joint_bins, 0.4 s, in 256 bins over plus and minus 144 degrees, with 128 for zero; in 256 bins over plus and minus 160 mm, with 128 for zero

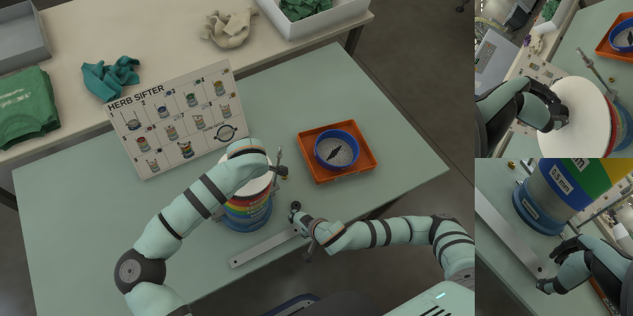R joints 29 40 -55 125 38 -100 96, 386 -113 38, 0 0 -100, 99 11 0, 42, tips 13 12 104, 18 66 105, 3 67 105. L joints 92 35 -63 92 95 -101 85, 535 -7 296, -9 8 -99, -93 34 11, 23, tips 13 -21 104, 18 -55 105, 3 -59 106. Torso joints 257. Base. Camera 194 154 1062, 43 -18 -89, -43 -90 -3

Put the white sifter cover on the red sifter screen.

128 128 128 128 128 128 128 134 128 128 128 128 128 128 128 128 128 128 128 128 128 128 128 128 28 127 134 131 128 124 130 128 126 129 128 128 128 128
